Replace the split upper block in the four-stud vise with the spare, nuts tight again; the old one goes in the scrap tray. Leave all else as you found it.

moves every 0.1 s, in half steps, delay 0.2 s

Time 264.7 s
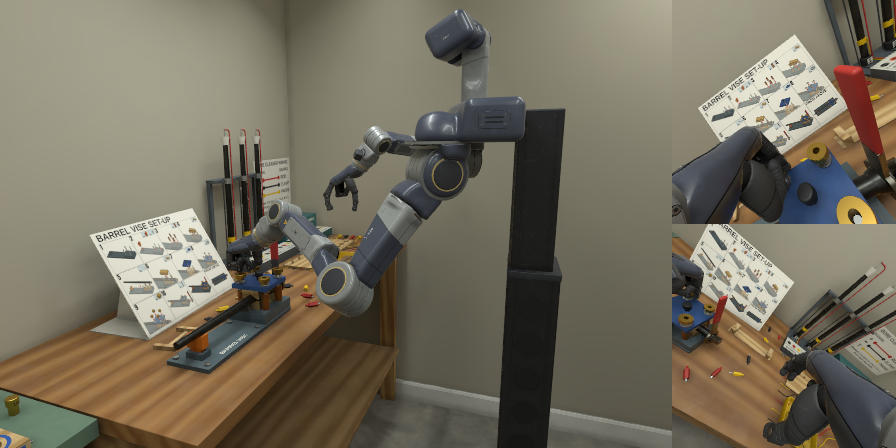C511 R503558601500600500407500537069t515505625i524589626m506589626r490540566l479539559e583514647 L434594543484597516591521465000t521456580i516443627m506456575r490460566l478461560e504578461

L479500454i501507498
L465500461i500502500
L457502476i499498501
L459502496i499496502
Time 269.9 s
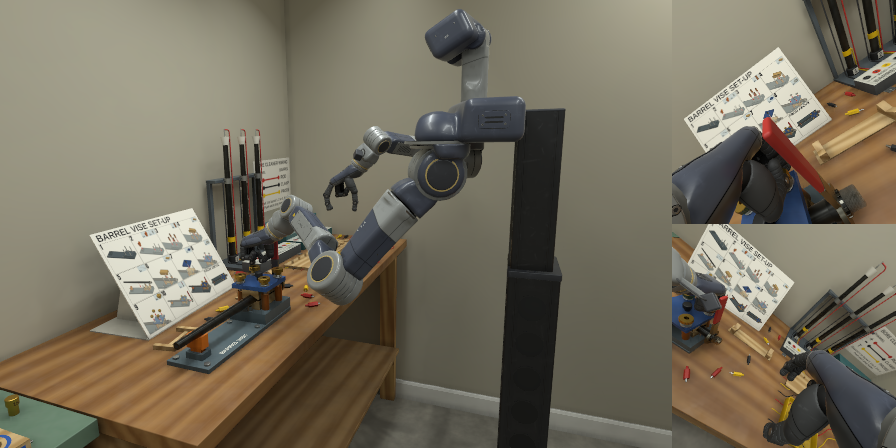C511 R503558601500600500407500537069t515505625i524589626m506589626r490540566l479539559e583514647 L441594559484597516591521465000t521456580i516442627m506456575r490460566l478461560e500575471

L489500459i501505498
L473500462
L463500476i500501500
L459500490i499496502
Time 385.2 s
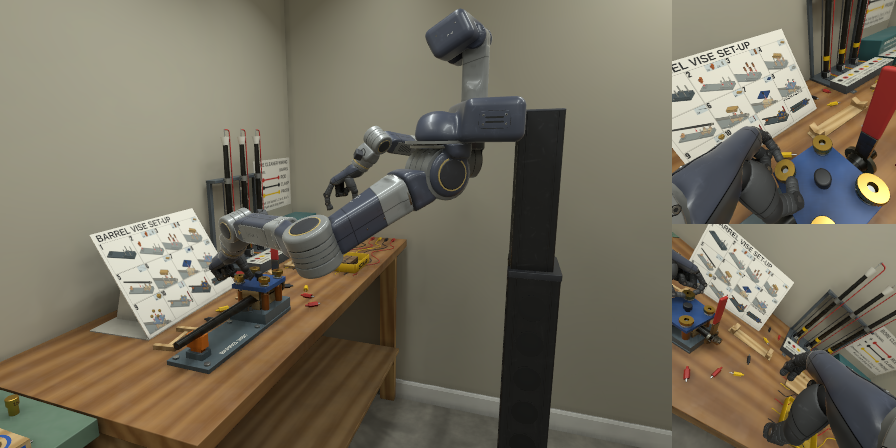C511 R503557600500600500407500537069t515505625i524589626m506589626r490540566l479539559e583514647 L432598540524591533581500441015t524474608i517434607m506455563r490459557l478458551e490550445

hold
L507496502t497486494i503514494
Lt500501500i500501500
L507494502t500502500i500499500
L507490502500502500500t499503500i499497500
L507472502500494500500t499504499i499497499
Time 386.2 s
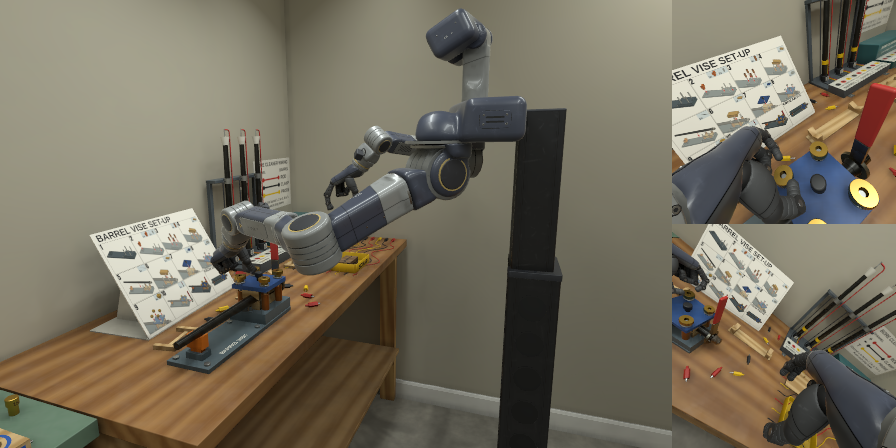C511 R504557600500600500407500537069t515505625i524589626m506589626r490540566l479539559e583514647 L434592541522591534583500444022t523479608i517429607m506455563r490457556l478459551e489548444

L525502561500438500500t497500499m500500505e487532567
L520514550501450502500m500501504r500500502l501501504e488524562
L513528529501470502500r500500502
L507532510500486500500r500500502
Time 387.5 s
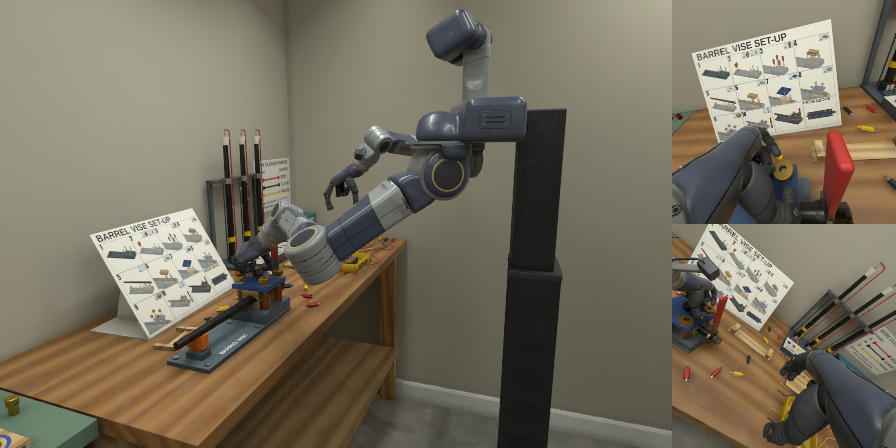C511 R504557600500600500407500537069t515505625i524589626m506589626r490540566l479539559e583514647 L439598557501591541600500497027t516482606i516424607m506457574r490460566l479461560e489559459

Li500505500
Lt500499500i500505500
Lt500503500i501505500
Lt500498499i500503499
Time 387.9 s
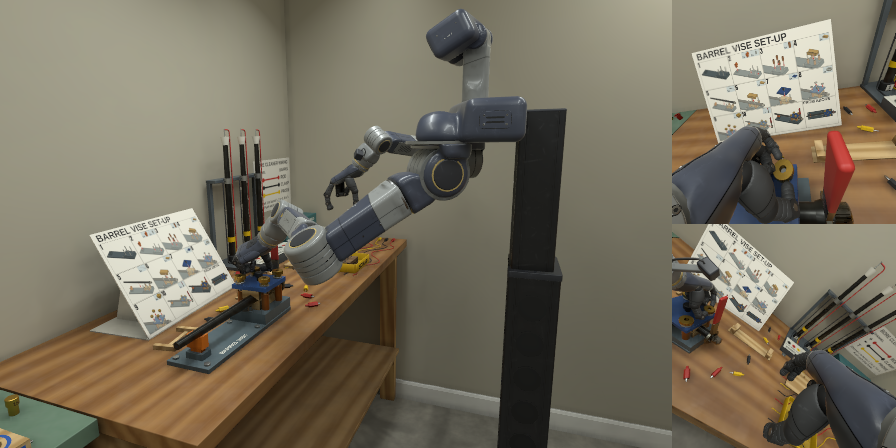C511 R504557600500600500407500537069t515505625i524589626m506589626r490540566l479539559e583514647 L439598557501591541600500497019t517477606i517430608m506457574r490460566l479461560e489559459

Lt501489497i502511495m500500497r500500498l500499498
Lt502479492i504518489r500500497l501500497
Lt503476490i505522486m500500497r500500497l501500497
Lm500500497r500500497l501500497
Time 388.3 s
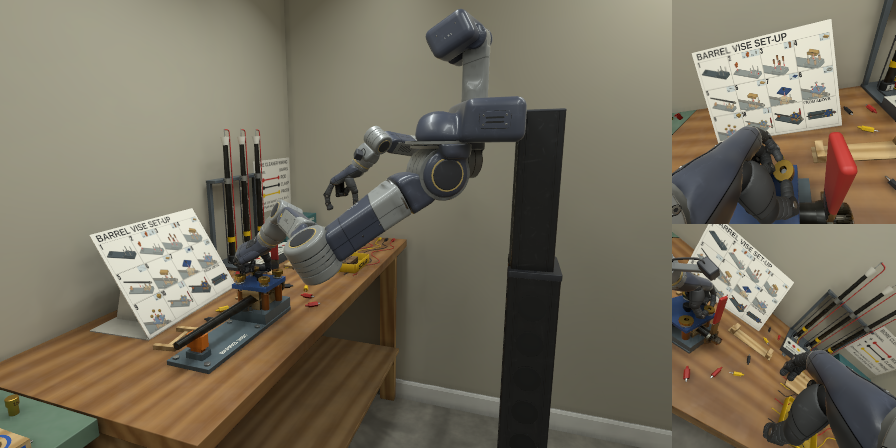C511 R504557600500600500407500537069t515505625i524589626m506589626r490540566l479539559e583514647 L439598556501591541600500497015t517475606i517433607m506457573r490460565l479461559e489558459

Lt502475489i504525485m500500497r500500497
L502500499500510500500t503475488m500500497r500500497l500500498
L500500500500524500500m500500497r500500497l500500498
L501500502500534500500e495480483
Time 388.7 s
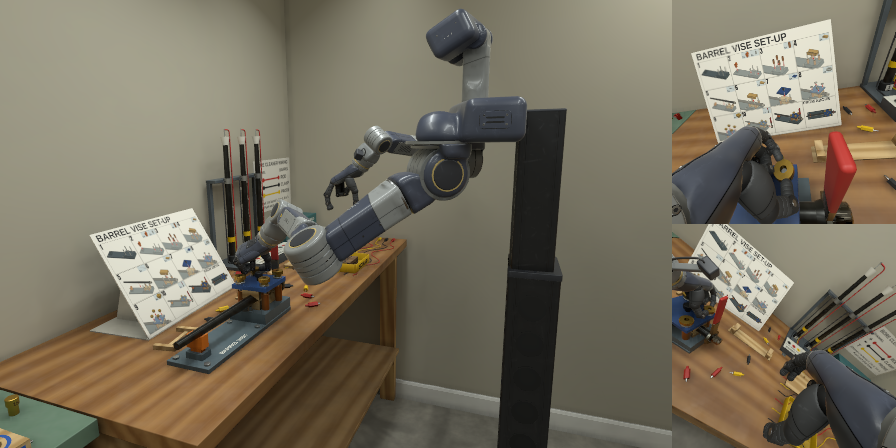C511 R504557600500600500407500537069t515505625i524589626m506589626r490540566l479539559e583514647 L439597556502591541600500496014t517474606i517433608m507457569r490460561l479461555e489558459

L503500501501538502500t501475486m500500497r500499497l500499498
L503500503501538502500
L504500505500538500500
L504500505500538500500m500499498r499499499l500499499
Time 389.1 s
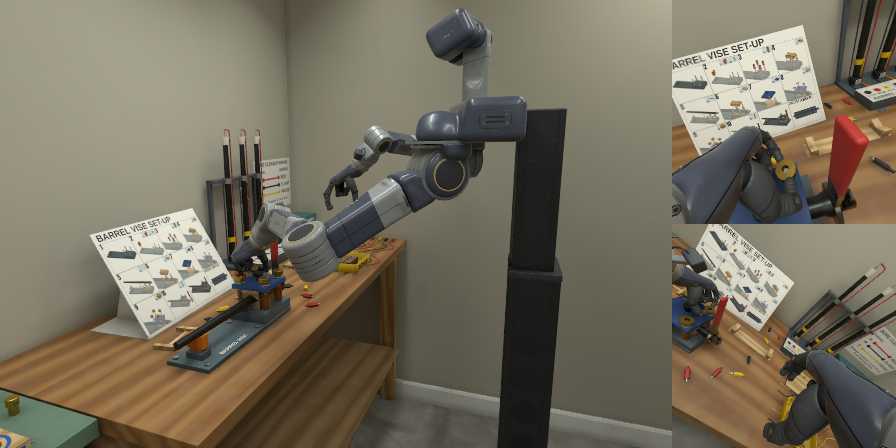C511 R503557600500600500407500537069t515505625i524589626m506589626r490540566l479539559e583514647 L439598556512591539596500471014t522474608i517434607m507456565r490459558l479460553e488555455

L506498505500538500500
L506498505500528500500t495475485r500499499l500499499e493488504
hold
Lt494475484r500498499
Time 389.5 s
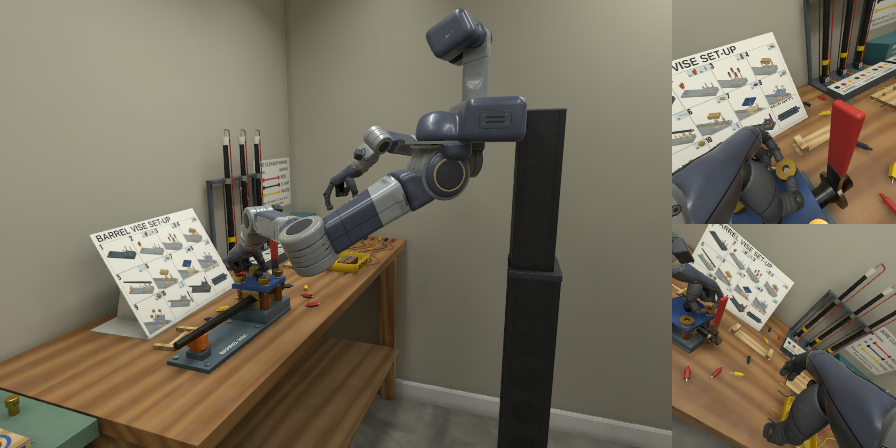C511 R503557600500600500407500537069t515505625i524589626m506589626r490540566l479539559e583514647 L439598556521591535585500448014t524474608i517434607m507456563r490459557l478459552e487552454

hold
Lt496476487i505522488
Lt497489495i502511496r500501500
L508496506t500501500i500500501
L508494506t500502500i500498500
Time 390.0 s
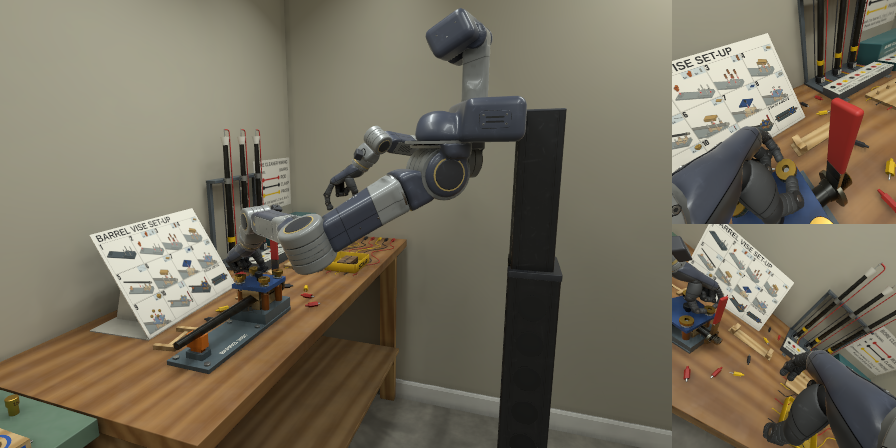C511 R504557600500600500407500537069t515505625i524589626m506589626r490540566l479539559e583514647 L439598556522591534584500447014t524473608i517434607m507455563r490457556l478458551e487551454

L508494506500504500500t500503500i500497500
L508480500498498501500t500504500i500497499
L511460495496490501500t497508499i499491499m500501504r500502502l500501501
L531462486489474504500t495506499m500501507r500502506l501502505e498492494
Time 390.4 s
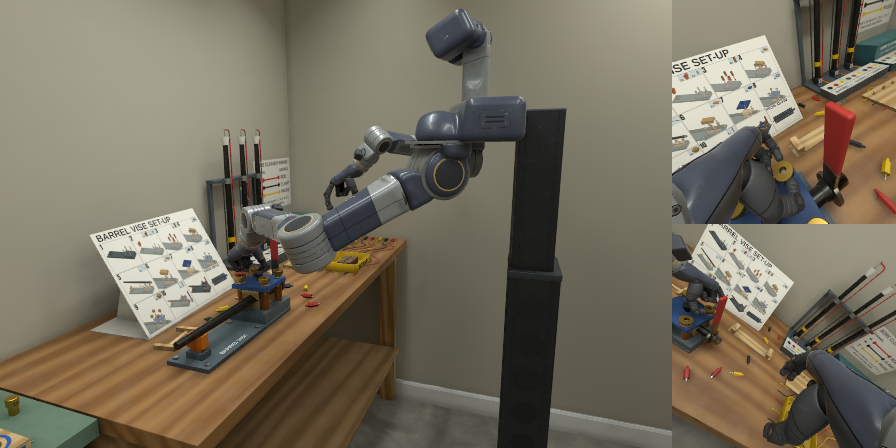C511 R504557600500600500407500537069t515505625i524589626m506589626r490540566l479539559e583514647 L440597557522591534584500445018t524476608i517431608m507455563r490458556l478458551e486551454

L558478478480456504500t494504499i499495500m500501507r500501505l500501504e504508499
L571492473479448507500m500500506l500501503
L569500474480448508500t497500499m500500504r500500502l500500502
L553514481485460507500m500500503r500500502
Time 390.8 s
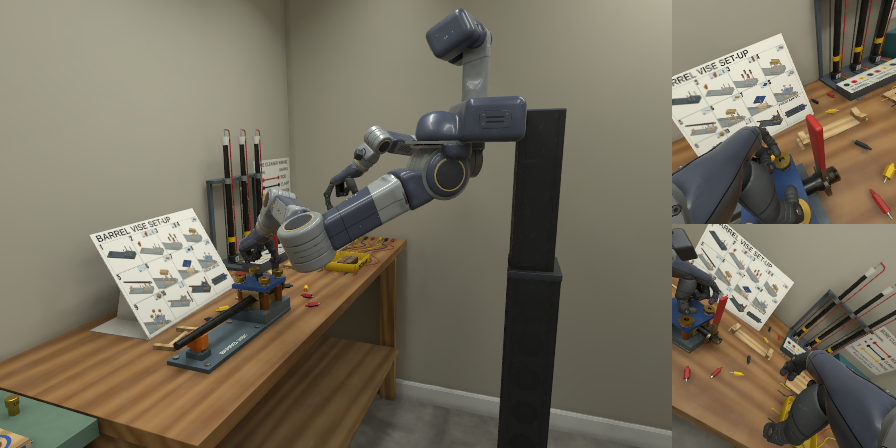C511 R504557600500600500407500537069t515505625i524589626m506589626r490540566l479539559e583514647 L448590553512595529594498467028t519483607i516423607m507457570r490460561l478460555e486550453

L530530489490476503500r500500502l500500502
L513534494494488500500r500500502e500510513
L505528496r500500502l500500502e500506508
L503516497498498501500r500500502e501504504
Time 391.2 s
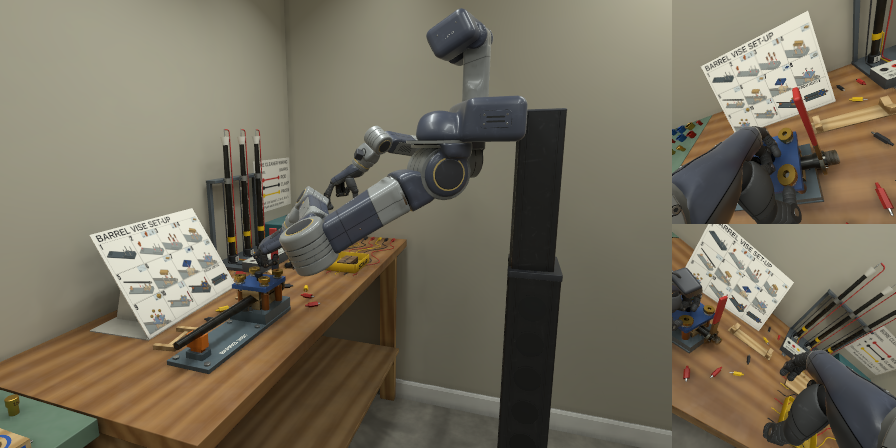C511 R504557600500600500407500537069t515505625i524589626m506589626r490540566l479539559e583514647 L457595549502598522600500492028t517483606i516424607m507457574r490460563l478460557e487553457

Ll501500501
Ll501501501
L502500499
Lt500499500i500501500
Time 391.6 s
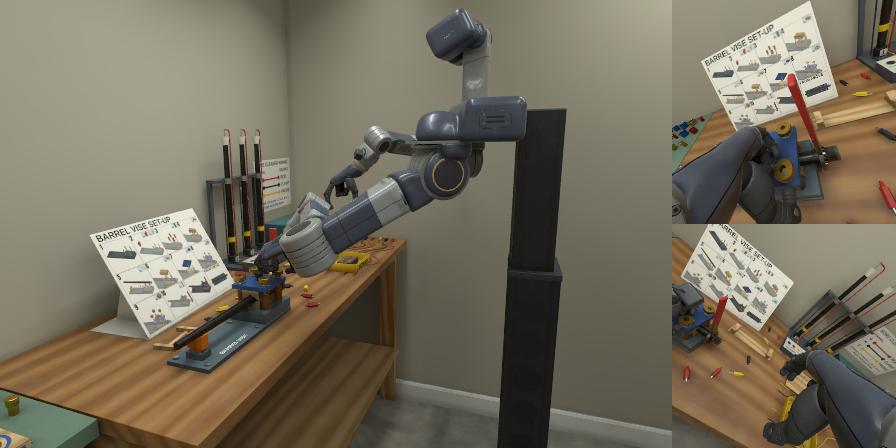C511 R504557600500600500407500537069t515505625i524589626m506589626r490540566l479539559e583514647 L457598549501598521600500494028t517483606i516424607m507457574r490460566l479461559e487554458

Lt500495500i500505500
hold
Li500505500
Lt500498500i500505500
hold
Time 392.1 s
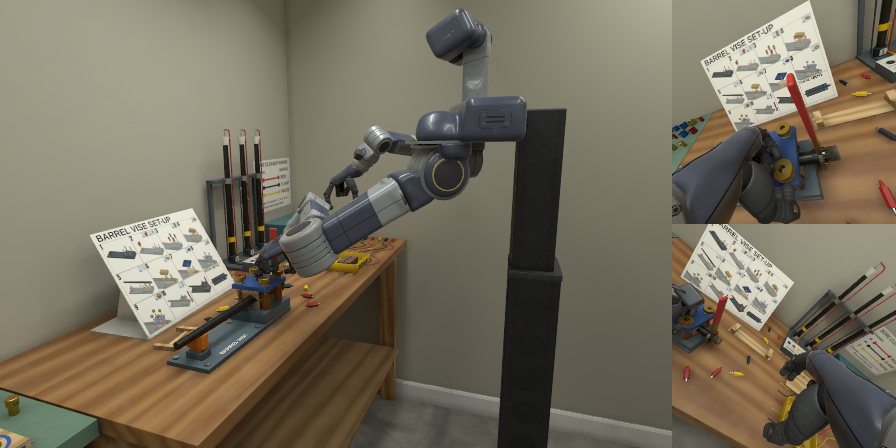C511 R504557600500600500407500537069t515505625i524589626m506589626r490540566l479539559e583514647 L457598549501598521600500494021t516478606i517428607m507457574r490460566l479461560e487554458

Lt500503500i501505500
Lt500501500i500501500
Lt501493498i501507497m500500499r500500499l500499499
Lt502482494i503515492m500500497r500500497l500500497
Lt503475490i505522487l501500497
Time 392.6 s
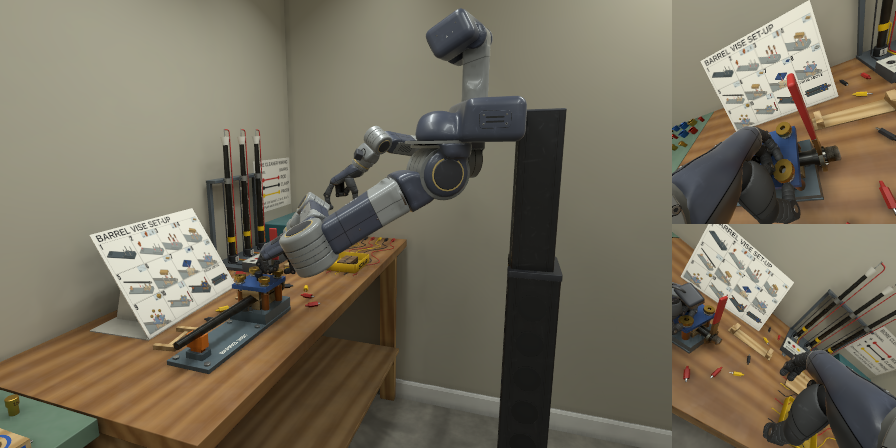C511 R504557600500600500407500537069t515505625i524589626m506589626r490540566l479539559e583514647 L457598549501598521600500494019t516478606i517432608m507457574r490460566l479461560e487554458

Li505522487m500500497r500500497l501500497
Lt503475489i505524486m500500497r500500497l501499497
L502498499500510500500i505525485m500500497
L502500499500526500500t502476488m500500497r500500497l500500498
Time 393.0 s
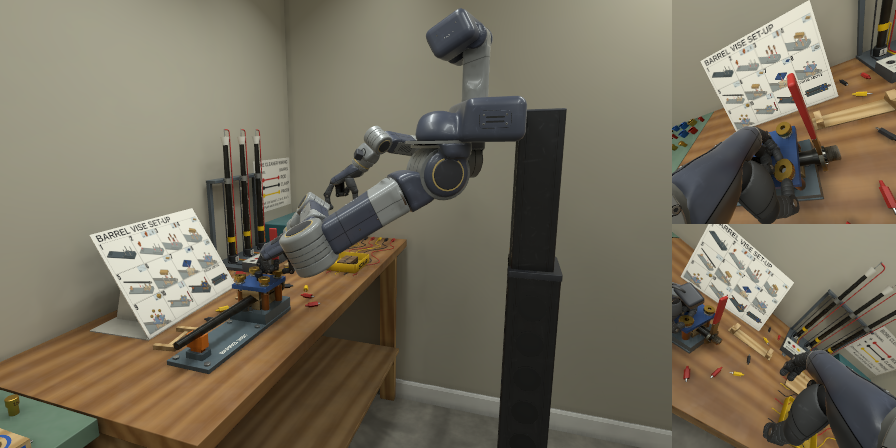C511 R504557600500600500407500537069t515505625i524589626m506589626r490540566l479539559e583514647 L457598549501598521600500494014t517474606i517433607m507457570r490460562l479461556e487554458

L500500500500536500500i505525484m500500497l500500498
L501500502501538502500t500475487m500500497r500499497l500500498e502484472
L503500503501538502500
L503500503500538500500t497475486m500499498r499499498l500499499
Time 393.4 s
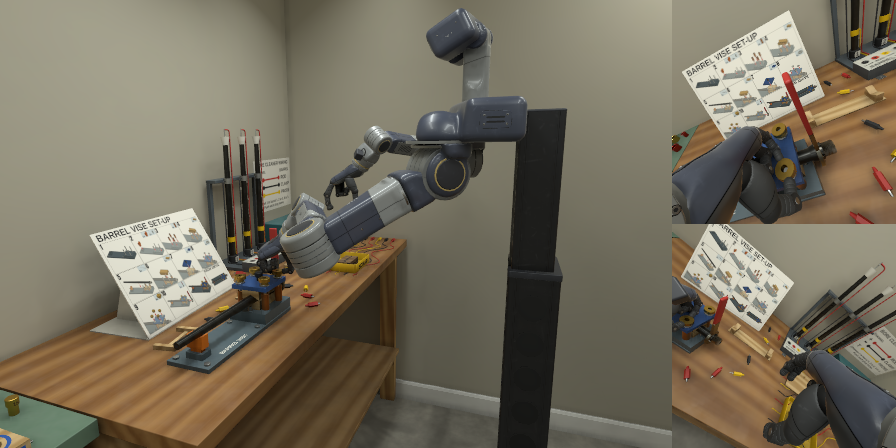C511 R504557600500600500407500537069t515505625i524589626m506589626r490540566l479539559e583514647 L457598548505598520597500475014t522474607i517434608m507457566r491460559l479460553e488553453

L503500503500538500500
L504500505500540500500
L506500506500530500500t492475485m500499498r500498499l500499499
hold
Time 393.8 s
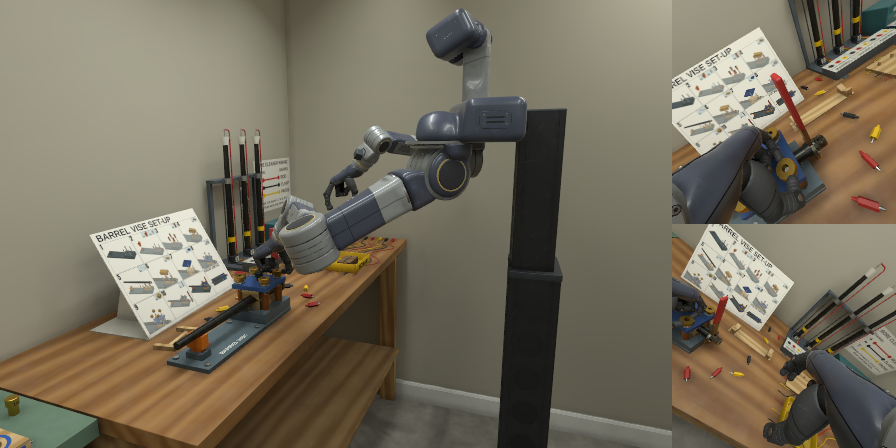C511 R504557600500600500407500537069t515505625i524589626m506589626r490540566l479539559e583514647 L456598548510598518587500450014t527473608i517434608m507456564r490459557l479459552e488550448

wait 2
Lt489475484
Lt491477486i504521487
L509498508t496490496i502510496
Lt500501500i500500501
L509496508t500502500i500498500
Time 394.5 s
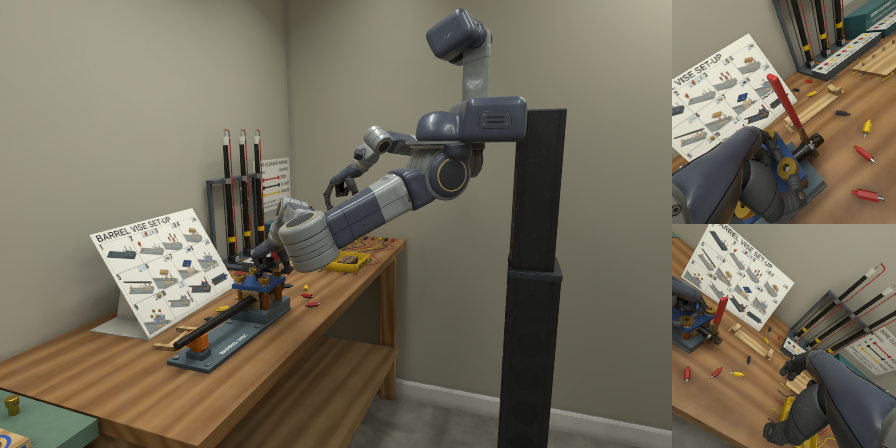C511 R504557600500600501407500537069t515505625i524589626m506589626r490540566l479539559e583514647 L456598548511598517583500444014t528473608i517434608m507455562r490457556l478458551e488548447

L508494504t500504500i500497499e496490501
L506470498t500505501i500496499e493480498
L501442491t496509500i499490500m500501504r500501504l500500502e491470492
L501436462497496503500t493514506i498483510m500502507l500501503e498460473
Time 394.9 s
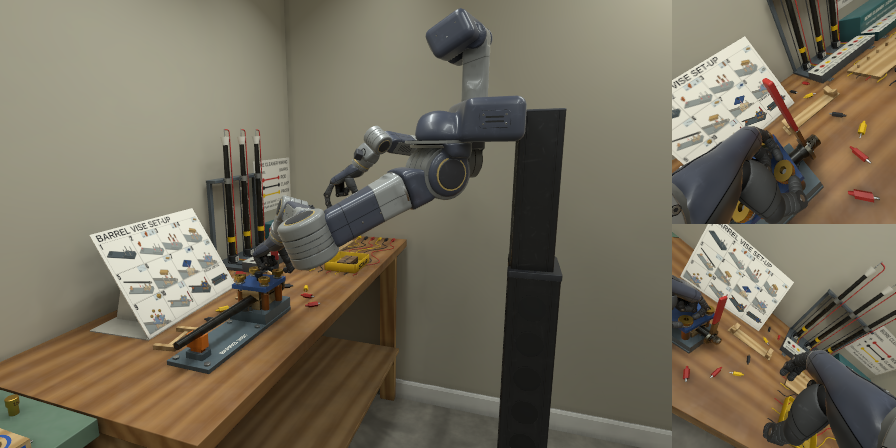C511 R504557601500600500407500537069t515505625i524589626m506589626r490540566l479539559e583514647 L457596549512598517582500442018t528476608i517431608m507455562r490457556l478458551e487548447

L502442426491488505500t491513509i498487511m500501508r500503504l501502506
L504452405489484505500t494508507m500500506r500501505
L504460398487484506500t494503504i500499502m500500505r500501505l500500503
L504464398487484506500t495500501r500500504l500500502e536468441
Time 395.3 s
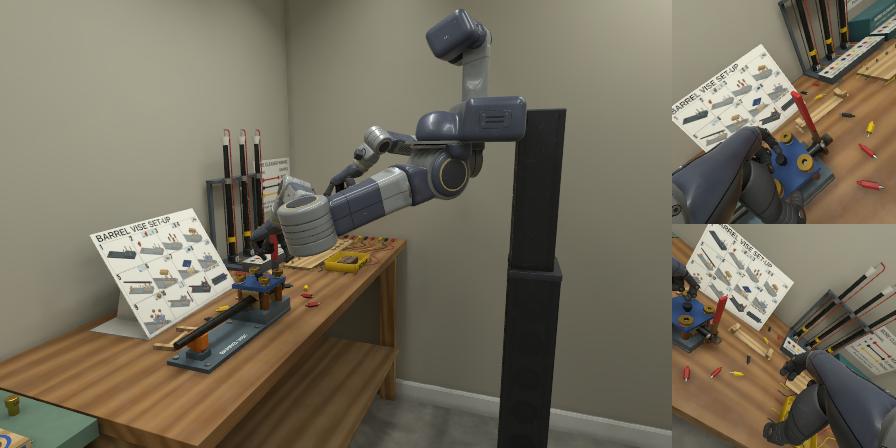C511 R504557600500600500407500537069t515505625i524589626m506589626r490540566l479539559e583514647 L457583538508599513585500447041t520491616i515415618m507457570r490460561l479460555e488540441

L502466401487484504500t497500500l500500502e537462444
L502470413489486504500e537468451
L503474428491488505500r500500501e534474460
L502482445492492502500m500500501e526484471
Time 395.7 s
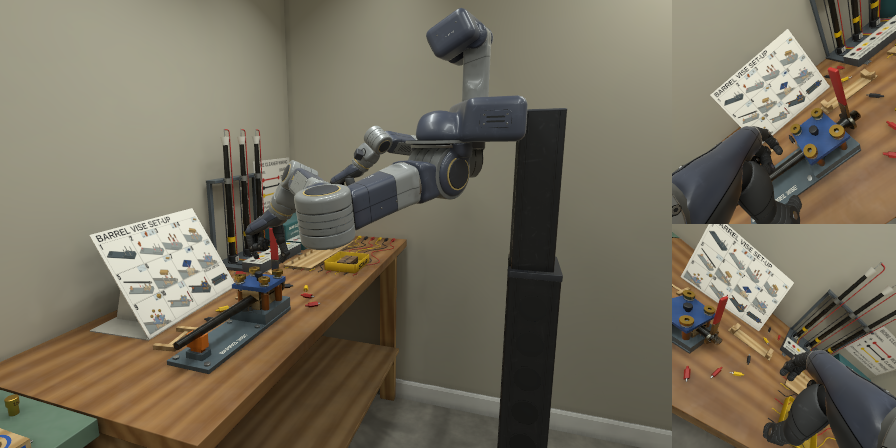C511 R504557600500600500407500537069t515505625i524589626m506589626r490540566l479539559e583514647 L456576516502600505591500458042t515492617i515415618m507457574r490460565l478460559e496533427

L502486460494494502500l500501501
L502492479496496501500
L502496493
L502498499
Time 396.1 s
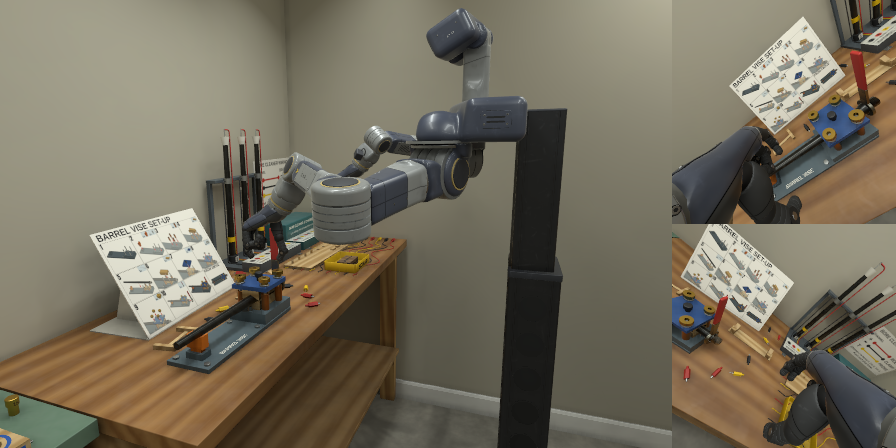C511 R504557600500600500407500537069t515505625i524589626m506589626r490540566l479539559e583514647 L456572505500600501593500463042t515492617i515415618m507457574r490460566l478461560e502529419

hold
hold
hold
hold
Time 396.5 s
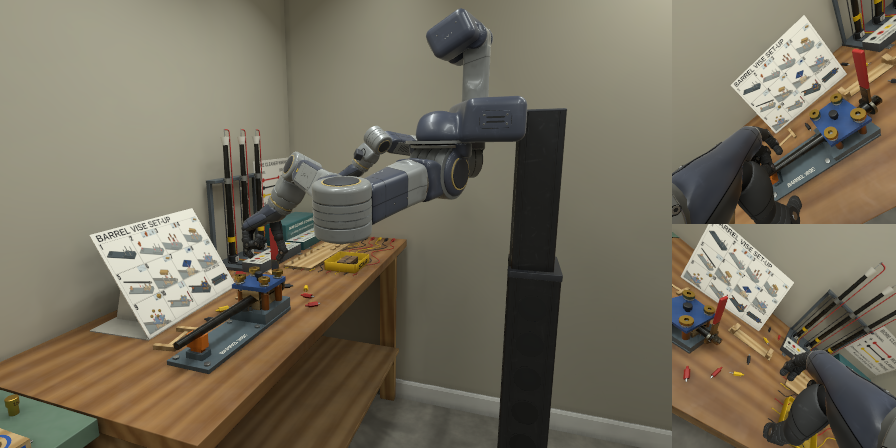C511 R504557600500600500407500537069t515505625i524589626m506589626r490540566l479539559e583514647 L456572505500600500593500463042t515492617i515415618m507457575r490460566l478461560e503529419

hold
hold
hold
hold
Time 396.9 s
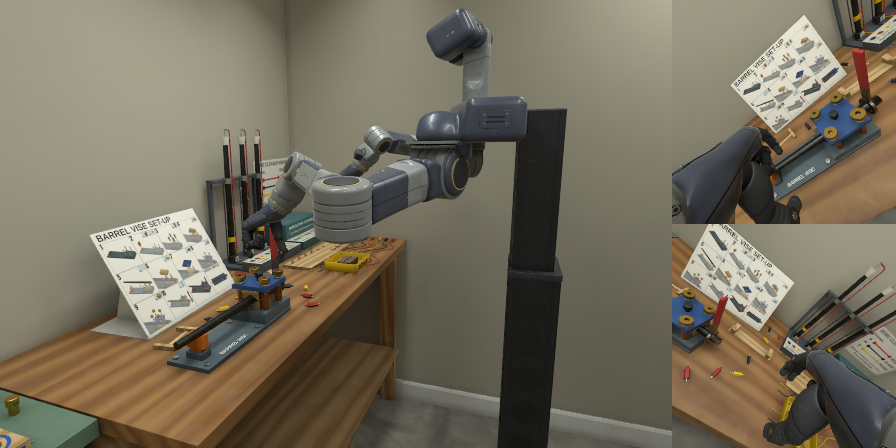C511 R504557600500600500407500537069t515505625i524589626m506589626r490540566l479539559e583514647 L456572505500600500593500463042t515492617i515415618m507457575r490460566l478461560e503529419

done
